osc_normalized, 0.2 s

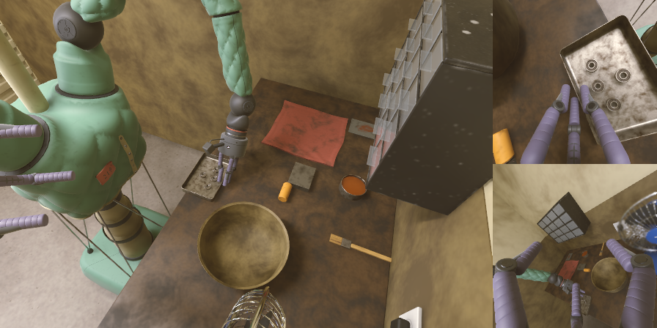R 438 -251 478, 83 55 -7, 54 -84 -12, 102. L 476 112 22, 0 -56 -83, -100 0 1, 20. Camera 727 -358 767, -22 58 -78, 92 38 2

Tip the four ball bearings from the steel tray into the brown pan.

[0.000, 0.000, 0.000, 0.000, 0.000, 0.000, -1.00, -0.001, -0.001, -0.016, 0.000, 0.000, 0.000, 1.00]
